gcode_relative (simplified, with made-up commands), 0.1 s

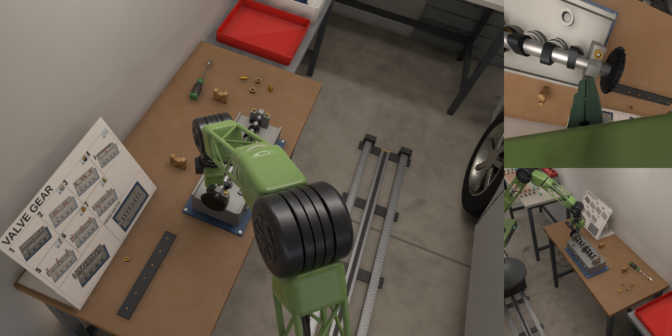R 872 -165 144, 0 0 -100, -92 38 0, 0. Base. Camera 287 197 1205, 45 -38 -81, -53 -84 11

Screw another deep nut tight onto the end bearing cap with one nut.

G91 G1 X0.0 Y0.0 Z0.0 A0.0 B0.0 C-8.9 S0.5
